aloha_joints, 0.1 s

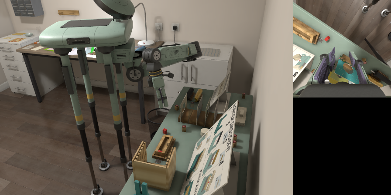R joints -5 105 60 132 -109 -102 36, 390 -305 126, 18 -13 -98, -20 97 -17, 42. Torso joints 553. Base. Camera 405 -1345 760, -8 86 -50, 100 5 -6
[-0.086, 1.839, 1.050, 2.308, -1.902, -1.776, 0.621, 0.35, 0.553, 0.000, 0.000, 0.000]

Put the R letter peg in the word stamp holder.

[-0.142, 1.874, 1.078, 2.282, -1.947, -1.759, 0.709, 0.35, 0.553, 0.000, 0.000, 0.000]
